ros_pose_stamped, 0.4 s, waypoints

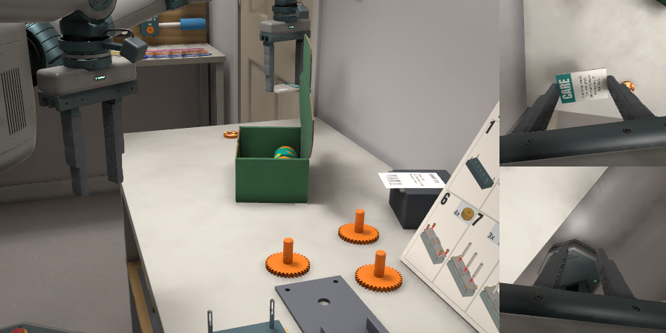R 472 -238 178, 0 0 -100, -40 -92 0, 50. L 569 567 144, 1 1 -100, -65 -76 -1, 85. Base. Camera 888 -934 501, -25 90 -36, 96 27 1
right_pose: {position: {x: 0.4717, y: -0.2376, z: 0.1785}, orientation: {x: 0.979, y: -0.206, z: 0.000, w: 0.002}}
right_gripper: {position: 0.0497}
left_pose: {position: {x: 0.5692, y: 0.5673, z: 0.1445}, orientation: {x: -0.937, y: 0.348, z: -0.003, w: 0.006}}
left_gripper: {position: 0.0845}
base: {forward: 0.0000, left: 0.0000, turn_left: 0.000}

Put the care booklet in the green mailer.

right_pose: {position: {x: 0.4717, y: -0.2376, z: 0.1784}, orientation: {x: 0.979, y: -0.206, z: -0.001, w: 0.001}}
left_pose: {position: {x: 0.5139, y: 0.4786, z: 0.1434}, orientation: {x: -0.979, y: 0.202, z: 0.000, w: 0.000}}
left_gripper: {position: 0.0814}
base: {forward: 0.0001, left: -0.0002, turn_left: 0.000}
